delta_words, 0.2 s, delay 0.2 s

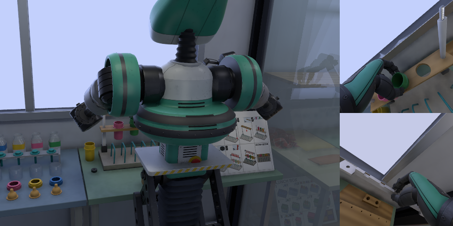R 239 386 1691, -4 99 16, -29 -16 94, 3, tips 16 38 124, 24 55 125, 7 56 125, -10 43 56, -22 41 51. L -145 544 1552, 0 100 1, 32 1 -95, 39, tips 16 -18 124, 24 -73 125, 7 -71 125, -10 -42 56, -22 -42 51. Base. Camera 724, 2 31 95, 100 -6 0

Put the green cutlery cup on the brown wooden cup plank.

R right 0 close 3t502520492i497489496m499492495r500500500l501500500 L down 16 tipaway 0 close 15t502479495i499511498m500509497r500500500l501501501 B500500500
